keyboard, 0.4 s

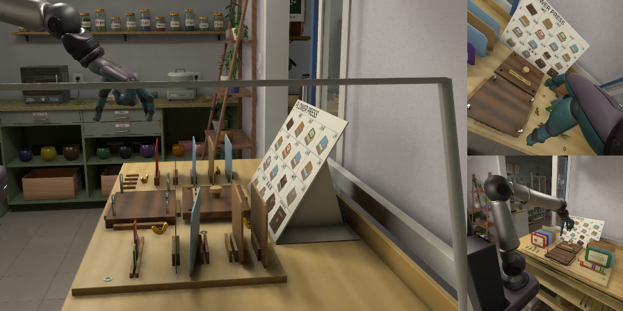R -253 162 1103, 0 100 0, 99 0 10, 96, tips 15 -11 123, 24 104 125, 6 105 125, -10 40 68, -22 38 61. Base. Camera 427, 0 23 97, 100 1 0

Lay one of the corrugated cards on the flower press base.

> d34 f15 s24 x38 thumb 0 17 1 index 0 -18 1 middle 0 -16 0
